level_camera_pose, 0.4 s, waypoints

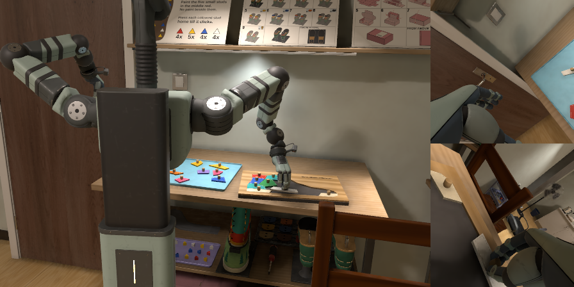R 275 540 1370, 2 100 -2, 15 -2 -99, 7, tips 13 27 105, 21 46 106, 6 47 105, -9 35 53. L -479 248 1571, 0 100 0, -6 0 -100, 81, tips 13 10 103, 18 -89 104, 3 -89 105, -11 -90 102. Base. Camera 1364, 0 26 96, 100 -2 0
R569635592502600498515498401007t500500500i500500500m500500500r500500500 L380562643500600500494500400081t500500500i500500500m500500500r500500500 B500500500

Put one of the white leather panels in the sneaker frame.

R568637592503600498519498402000t501504499i499497499m500499500
